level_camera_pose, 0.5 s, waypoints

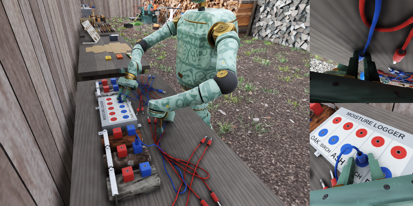R -188 502 885, -33 61 -72, -92 -2 40, 28. L 70 562 773, 29 73 62, -91 1 41, 12. Base. Camera 578, 0 51 86, 100 0 0
R453625471467561428408498540028 L518641443529573562409501541012 B500500500

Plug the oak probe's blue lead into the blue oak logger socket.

R455621477470563428407498538028 L516635443528575559409501542000
